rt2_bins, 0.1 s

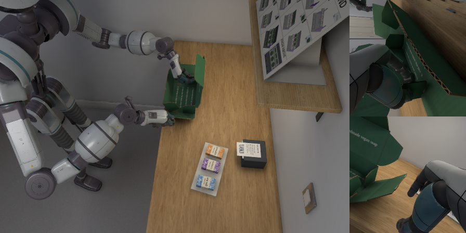R 631 -26 976, 20 26 -94, 92 29 27, 37, tips 21 19 153, 22 97 154, 9 54 93. L 665 364 908, 75 17 -63, -22 98 1, 0, tips 19 -46 152, 37 -64 153, 4 -63 153. Base. Camera 916 -831 2220, -16 56 -81, 96 28 0

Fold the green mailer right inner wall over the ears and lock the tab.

0 126 132 122 130 129 115 177 128 128 128 128 128 128 128 128 128 128 128 128 128 128 128 255 128 128 128 128 128 128 128 128 128 128 128 128
